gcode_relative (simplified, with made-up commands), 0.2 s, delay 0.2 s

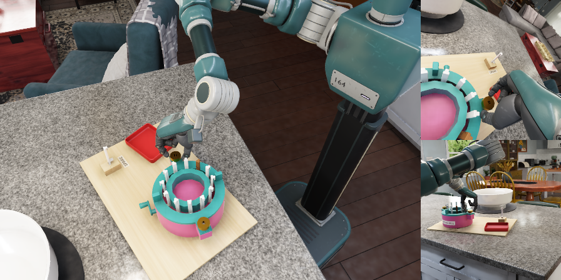R 551 -161 108, 2 5 -100, 60 -80 -2, 19, tips 15 23 125, 15 71 126, 6 43 73, -10 41 65, -21 39 58. Base. Camera 785 281 721, -41 -52 -75, -78 62 -1

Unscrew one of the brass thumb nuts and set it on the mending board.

G91 G1 X-0.8 Y-0.6 Z0.7 A0.1 B0.4 C-0.9 S18.6
